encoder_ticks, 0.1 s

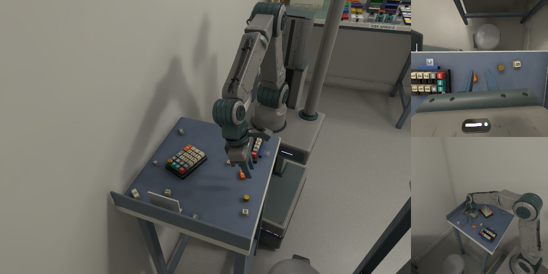R joints 3 18 8 101 17 66 -106, 518 89 918, -8 30 -95, 97 23 -1, 27. Torso joints 362. Base. Camera 1063 278 1563, -63 -40 -66, -50 87 -4
2087,2249,2135,3195,2237,2800,837,27,362,0,0,2048

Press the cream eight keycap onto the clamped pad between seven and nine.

2066,2342,2145,3068,2222,2828,853,27,362,0,0,2048
